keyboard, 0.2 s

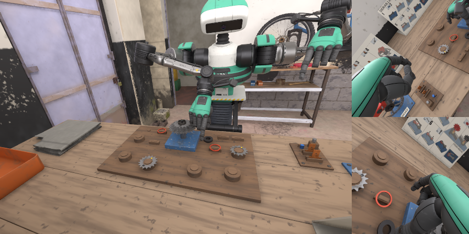R 83 328 544, -1 100 -1, -40 -2 -92, 58, tips 15 -3 125, 15 96 126, 7 44 74, -10 40 66, -21 39 59. L 440 140 554, -1 100 1, 67 0 74, 0, tips 33 -78 94, 29 -110 122, 6 -40 64, -10 -38 59, -22 -37 54. Base. Camera 421, -4 43 90, 100 10 0

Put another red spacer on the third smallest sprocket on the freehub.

R> d20 f15 s13 q3 x14 thumb 0 9 0 index 0 -10 0
